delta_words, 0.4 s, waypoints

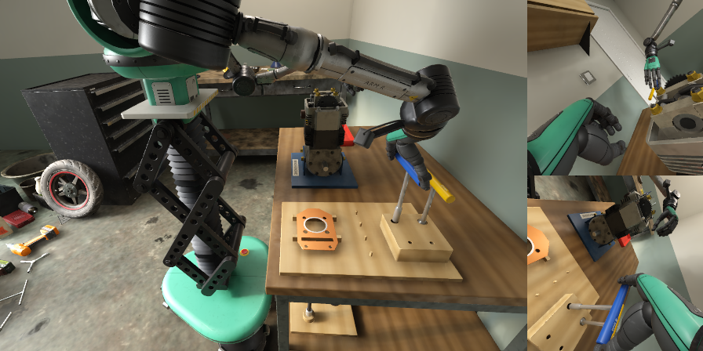R 296 280 462, 42 91 1, -3 1 100, 96, tips 17 -9 121, 22 117 119, 4 120 124, -15 130 111, -33 115 94. L 302 201 878, 27 81 -52, -35 59 73, 16, tips 15 -31 124, 21 -62 125, 4 -62 125, -12 -63 122, -28 -65 109. Base. Camera 1242, -3 51 86, 100 6 0

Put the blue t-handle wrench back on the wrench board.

R down 4 close 1t499516503i500501499m500484504r500500501l499500500 L right 0 open 1t500500500i500500500m500500500r500500500l500500500 B500500500
